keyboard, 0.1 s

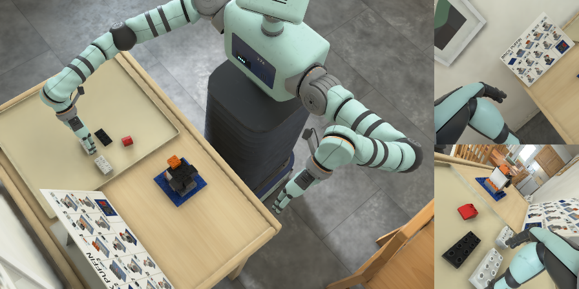R -334 1415 711, 1 100 -1, 61 -1 -79, 79, tips 12 -7 104, 17 83 106, 3 86 105. L 260 1105 417, 0 100 0, 72 0 69, 81, tips 13 10 103, 18 -89 104, 3 -90 105. Base. Camera 2324, 6 89 45, 100 -7 0

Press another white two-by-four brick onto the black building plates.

R> f1
